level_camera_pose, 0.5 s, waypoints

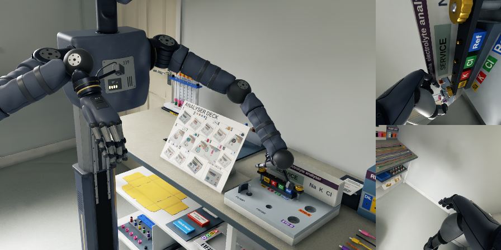R -181 435 875, 0 100 0, 65 0 -76, 96, tips 15 -12 123, 21 106 124, 4 106 125, -13 107 122, -28 104 102. L 333 760 1426, -56 53 63, -75 0 -67, 28, tips 15 -17 125, 15 -76 125, 7 -44 74, -10 -40 66, -21 -39 60. Base. Camera 894, 1 39 92, 100 -3 0
R455609469500600500565500424096t500500500i500500500m500500500r500500500l500500500 L583690607444553563425500433028t500500500i500500500m500500500r500500500l500500500 B500500500

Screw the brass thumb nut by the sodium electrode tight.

L583697607444554563425500434028t500499500l499500500
